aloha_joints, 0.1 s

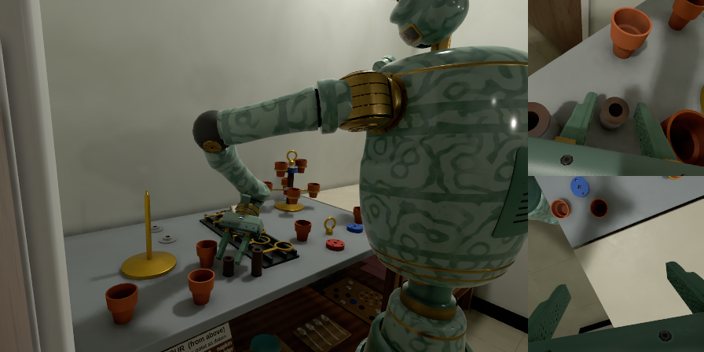R joints 127 55 -99 100 -116 128 -90, 454 -298 410, 1 0 -100, 100 0 1, 110. L joints 81 53 -121 103 118 -125 52, 288 421 48, -47 59 -65, 77 63 1, 44. Torso joints 345. Base. Camera -361 701 408, 85 -49 -20, -49 -87 4
[1.408, 0.920, -2.109, 1.793, 2.053, -2.176, 0.915, 0.40, 2.222, 0.955, -1.731, 1.746, -2.024, 2.238, -1.568, 1.00, 0.345, 0.000, 0.000, 0.000]

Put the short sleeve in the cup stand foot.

[1.384, 0.909, -2.101, 1.769, 2.031, -2.157, 0.899, 0.40, 2.222, 0.955, -1.731, 1.746, -2.023, 2.237, -1.569, 1.00, 0.345, 0.000, 0.000, 0.000]
